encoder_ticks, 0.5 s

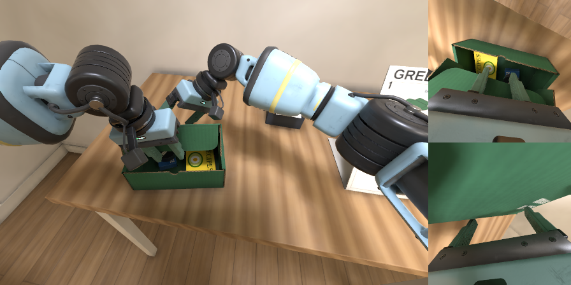R joints 111 6 -79 63 109 -65 14, 581 113 965, -8 67 -74, -56 58 59, 103. L joints 118 41 -82 120 -93 83 -100, 457 107 973, 17 -22 -96, 1 97 -22, 45. Torso joints 395. Base. Head 1 47. Camera 198 1 1298, 68 1 -74, 1 -100 0
3312,2121,1148,2762,3287,1310,2206,103,3388,2512,1120,3414,990,2991,910,45,395,0,0,2048,2054,2588

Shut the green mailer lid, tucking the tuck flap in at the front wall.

3298,2118,1139,2775,3267,1313,2158,103,3380,2523,1119,3449,980,2988,929,45,395,0,0,2048,2056,2589
